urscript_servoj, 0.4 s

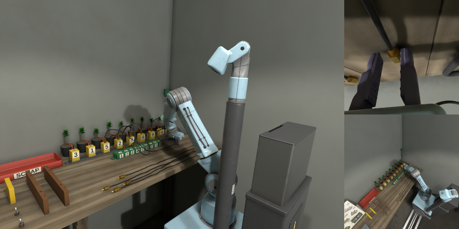R joints -11 34 -38 102 -16 47 57, 545 -217 18, 2 -42 -91, 100 4 0, 24. Torso joints 326. Base. Camera -342 725 510, 68 -69 -23, -70 -71 5
servoj([-0.1922, 0.5899, -0.6717, 1.7780, -0.2770, 0.8175, 1.0023])
rq_move(170)
set_torso([0.326])
set_base([0.000, 0.000, 0.0000])

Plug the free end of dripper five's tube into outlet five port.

servoj([-0.1858, 0.5949, -0.6668, 1.7809, -0.2705, 0.8079, 1.0006])
set_base([0.000, 0.000, 0.0004])
